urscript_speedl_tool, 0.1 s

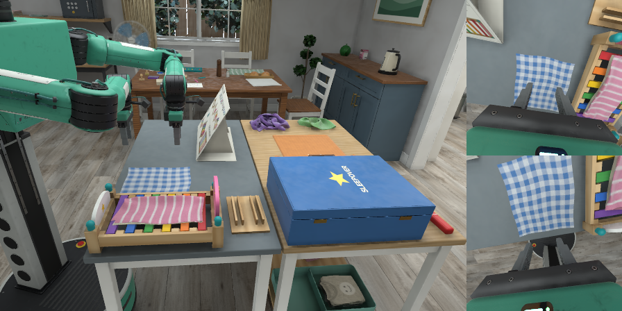R -387 488 1030, 1 100 -1, 10 -1 -100, 51. L -196 486 1045, 0 100 0, 10 0 -100, 49. Base. Camera 688, 2 47 88, 100 -4 0

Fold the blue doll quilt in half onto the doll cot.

speedl(in_tool([-0.002, -0.004, 0.028, 0.00, 0.00, 0.00]), a=5) # right
rq_move(138) # right
speedl(in_tool([-0.003, 0.003, 0.030, 0.00, 0.00, 0.00]), a=5) # left
rq_move(142) # left
set_base([0.000, 0.000, 0.00])
